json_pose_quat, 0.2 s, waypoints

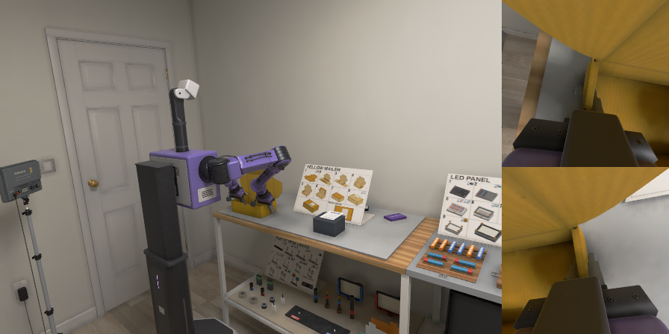R 540 -119 30, 47 1 -88, 2 -100 0, 14. L 534 106 31, 48 1 -88, 2 -100 0, 13. Base. Camera -808 -1257 655, 71 67 -20, 68 -73 -6
{"right": {"position": [0.540, -0.119, 0.030], "rotation": [0.003, -0.970, -0.010, -0.243], "gripper": 0.014}, "left": {"position": [0.534, 0.106, 0.031], "rotation": [0.002, -0.969, -0.011, -0.249], "gripper": 0.013}, "base": [0.000, 0.000, 0.000]}

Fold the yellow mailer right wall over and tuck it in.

{"right": {"position": [0.543, -0.121, 0.020], "rotation": [0.004, -0.966, -0.010, -0.259], "gripper": 0.036}, "left": {"position": [0.537, 0.106, 0.029], "rotation": [0.003, -0.966, -0.007, -0.258], "gripper": 0.036}}
